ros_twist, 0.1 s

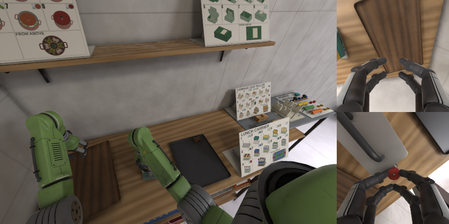R 458 -21 1016, 0 1 -100, -71 -70 -1, 19, tips 18 -15 146, 18 20 145, -18 4 145, -18 -4 145. L 592 291 1110, 17 3 -99, 16 99 6, 27, tips 18 21 147, 18 -21 147, -18 -22 147, -18 22 147. Base. Camera 115 -26 1675, 72 -25 -65, -32 -95 0

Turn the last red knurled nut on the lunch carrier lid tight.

right_twist: {linear: {x: 0.010, y: 0.005, z: 0.006}, angular: {x: 0.00, y: 0.00, z: -0.44}}
right_gripper: {position: 0.004}
right_thumb: {thumb_x: 0.000, thumb_y: 0.000, thumb_z: 0.000}
right_index: {index_x: 0.000, index_y: 0.000, index_z: 0.000}
right_middle: {middle_x: 0.000, middle_y: 0.000, middle_z: 0.000}
right_ring: {ring_x: 0.000, ring_y: 0.000, ring_z: 0.000}
left_twist: {linear: {x: 0.000, y: 0.000, z: 0.000}, angular: {x: 0.00, y: 0.00, z: 0.00}}
left_gripper: {position: 0.027}
left_thumb: {thumb_x: 0.000, thumb_y: 0.000, thumb_z: 0.000}
left_index: {index_x: 0.000, index_y: 0.000, index_z: 0.000}
left_middle: {middle_x: 0.000, middle_y: 0.000, middle_z: 0.000}
left_ring: {ring_x: 0.000, ring_y: 0.000, ring_z: 0.000}
cmd_vel: {linear: {x: 0.000, y: 0.000}, angular: {z: 0.00}}
